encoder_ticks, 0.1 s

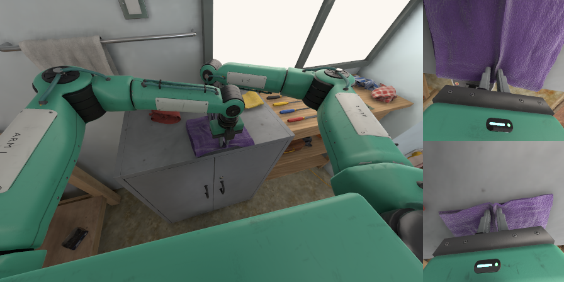R joints 91 29 -93 86 -85 90 53, 634 -129 919, -9 0 -100, 6 -100 -1, 15. L joints 97 -1 -99 95 92 -81 99, 475 -142 919, 8 0 -100, 6 -100 0, 15. Torso joints 579. Base. Head -12 50. Camera 129 -17 1365, 63 -13 -77, -21 -98 0
3079,2379,995,3025,1078,3076,2652,15,3156,2037,922,3133,3090,1127,3176,15,579,0,0,2048,1911,2618

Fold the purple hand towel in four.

3077,2375,993,3017,1080,3080,2648,9,3154,2036,920,3131,3089,1128,3176,9,578,0,0,2048,1911,2618
